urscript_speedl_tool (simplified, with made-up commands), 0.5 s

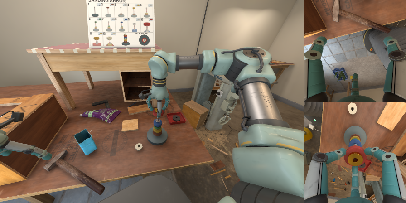R 32 332 418, 0 100 0, -3 0 100, 51, tips 0 -33 146, 30 17 146, -29 17 146. L -401 315 135, 0 100 0, 91 0 42, 142, tips 0 82 147, 71 -41 147, -71 -41 147. Base. Head -25 33. Camera 1301, 0 55 84, 100 0 0

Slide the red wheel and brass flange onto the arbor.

right: speedl(in_tool([0.001, 0.000, 0.026, 0.00, 0.00, 0.00]), a=5)
right: rq_move(189)
right: set_thumb([0.000, 0.000, 0.000])
right: set_index([0.000, 0.000, 0.000])
right: set_middle([0.000, 0.000, 0.000])
left: speedl(in_tool([0.000, 0.000, 0.000, 0.00, 0.00, 0.00]), a=5)
left: rq_move(0)
left: set_thumb([0.000, 0.000, 0.000])
left: set_index([0.000, 0.000, 0.000])
left: set_middle([0.000, 0.000, 0.000])
set_base([0.000, 0.000, 0.000])
set_head([0.00, 0.00])
